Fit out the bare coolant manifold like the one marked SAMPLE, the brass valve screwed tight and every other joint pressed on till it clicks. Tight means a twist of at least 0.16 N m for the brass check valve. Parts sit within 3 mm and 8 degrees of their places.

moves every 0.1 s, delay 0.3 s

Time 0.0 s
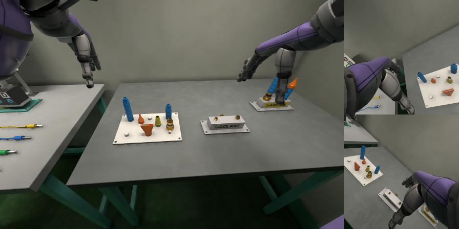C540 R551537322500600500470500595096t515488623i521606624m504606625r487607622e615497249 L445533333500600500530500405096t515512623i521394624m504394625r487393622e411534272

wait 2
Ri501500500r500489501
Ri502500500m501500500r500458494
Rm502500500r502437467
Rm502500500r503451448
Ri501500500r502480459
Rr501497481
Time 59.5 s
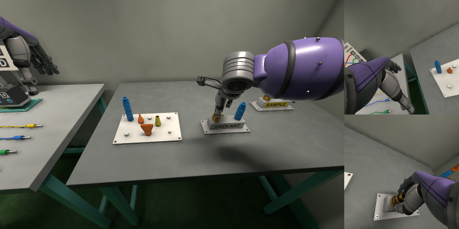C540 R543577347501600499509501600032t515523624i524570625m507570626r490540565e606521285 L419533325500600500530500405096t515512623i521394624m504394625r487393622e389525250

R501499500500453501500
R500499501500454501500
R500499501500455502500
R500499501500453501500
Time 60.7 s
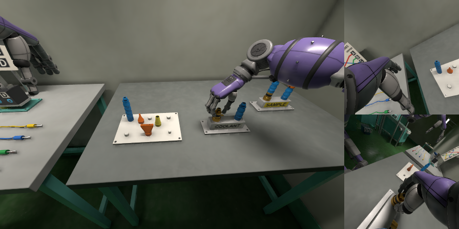C540 R543577347500600500409500458031t515523625i524570625m507570626r490540566e594525298 L419533325500600500530500405096t515512623i521394624m504394625r487393622e389525250

R501500500500484498500
hold
R500500500500499499500
hold
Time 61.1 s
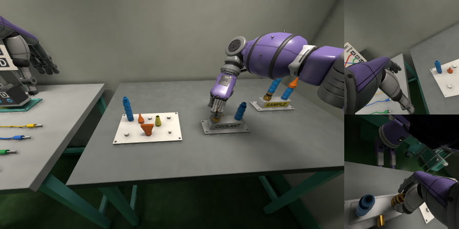C540 R543577347499600500447499415031t515523625i524570625m507570626r490540566e582524305 L419533325500600500530500405096t515512623i521394624m504394625r487393622e389525250

R500500500t500503500m500498500
Rt500506500i500496501m500494500
Rt500506500
R500500500500502500500t500506500i500495500m500494500
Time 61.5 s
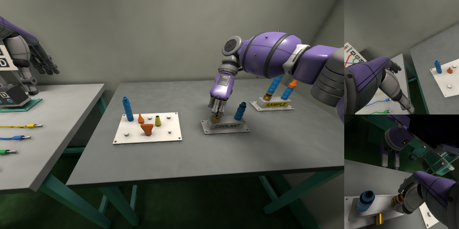C540 R543577347500600500449500414030t515524625i524570625m507569626r490540566e581524305 L419533325500600500530500405096t515512623i521394624m504394625r487393622e389525250

R500500500500504500500t500503499i500493499m500499499
R501500500500508500500t500500499i500493499
R501500500500512500500t500504499i499499500m500497499
R500500500501521500500t502514497i498496499m499492498r500500499
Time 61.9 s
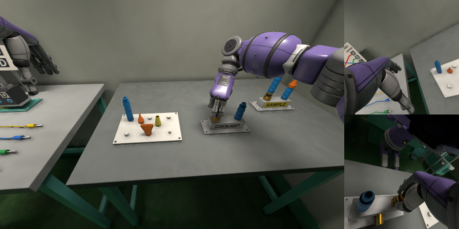C540 R543577347500600500447500415021t515529625i524564626m507565626r490540566e582524305 L419533325500600500530500405096t515512623i521394624m504394625r487393622e389525250

R500500501501531500500t503522493i498492497m499488496r500500497e526499484
R500500501500541500500t503523492i498490496m499487495
R500500500500548501500t503523492i498489496m500487495r500500497
R500500500501552501500t502524491i498488496m500486494r500500497e540500465 Le500499500
